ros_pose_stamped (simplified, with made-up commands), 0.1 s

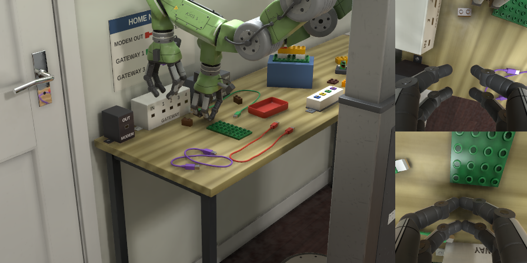R 430 67 19, 14 0 -99, -12 99 -2, 0, tips 18 -9 143, 18 4 144, -18 6 143, -18 -6 142. L 430 235 150, 0 0 -100, -97 -26 0, 24, tips 18 20 146, 18 -20 147, -18 -20 147, -18 20 147. Base. Camera -725 1356 756, 62 -67 -42, -74 -67 -2
right_pose: {position: {x: 0.4302, y: 0.0667, z: 0.0193}, orientation: {x: -0.061, y: 0.996, z: -0.005, w: 0.069}}
right_gripper: {position: 0.0000}
right_thumb: {thumb_x: 0.0184, thumb_y: -0.0085, thumb_z: 0.1427}
right_index: {index_x: 0.0184, index_y: 0.0037, index_z: 0.1436}
right_middle: {middle_x: -0.0184, middle_y: 0.0065, middle_z: 0.1425}
right_ring: {ring_x: -0.0184, ring_y: -0.0057, ring_z: 0.1425}
left_pose: {position: {x: 0.4305, y: 0.2347, z: 0.1497}, orientation: {x: -0.794, y: 0.608, z: 0.001, w: 0.000}}
left_gripper: {position: 0.0239}
left_thumb: {thumb_x: 0.0184, thumb_y: 0.0201, thumb_z: 0.1464}
left_index: {index_x: 0.0184, index_y: -0.0199, index_z: 0.1466}
left_middle: {middle_x: -0.0184, middle_y: -0.0199, middle_z: 0.1466}
left_ring: {ring_x: -0.0184, ring_y: 0.0200, ring_z: 0.1468}
base: {forward: 0.0000, left: 0.0000, turn_left: 0.000}

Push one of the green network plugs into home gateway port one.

right_pose: {position: {x: 0.4308, y: 0.0659, z: 0.0205}, orientation: {x: -0.061, y: 0.996, z: -0.005, w: 0.069}}
right_gripper: {position: 0.0062}
right_thumb: {thumb_x: 0.0184, thumb_y: -0.0144, thumb_z: 0.1439}
right_index: {index_x: 0.0184, index_y: 0.0101, index_z: 0.1459}
right_middle: {middle_x: -0.0184, middle_y: 0.0128, middle_z: 0.1450}
right_ring: {ring_x: -0.0184, ring_y: -0.0121, ring_z: 0.1449}
left_pose: {position: {x: 0.4306, y: 0.2346, z: 0.1496}, orientation: {x: -0.794, y: 0.608, z: 0.001, w: 0.001}}
left_gripper: {position: 0.0245}
left_thumb: {thumb_x: 0.0184, thumb_y: 0.0205, thumb_z: 0.1465}
left_index: {index_x: 0.0184, index_y: -0.0202, index_z: 0.1467}
left_middle: {middle_x: -0.0184, middle_y: -0.0202, middle_z: 0.1467}
left_ring: {ring_x: -0.0184, ring_y: 0.0203, ring_z: 0.1469}
base: {forward: 0.0000, left: 0.0001, turn_left: 0.000}
